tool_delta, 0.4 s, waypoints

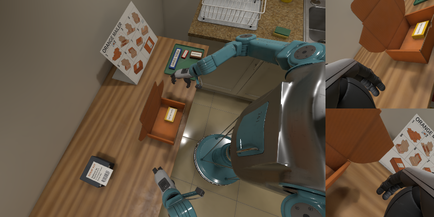R 52 747 456, -1 100 0, -91 -1 41, 66, tips 15 6 124, 21 87 126, 4 87 125. L -38 710 -31, 0 100 0, 66 0 -75, 40, tips 15 -19 124, 21 -74 126, 4 -74 125. Base. Camera 1762, -6 92 38, 100 7 0

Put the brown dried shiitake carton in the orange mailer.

R407502500501499551501t500500500i500500500m500500500 L500500500500500500499t500500500i500500500m500500500 B500500500
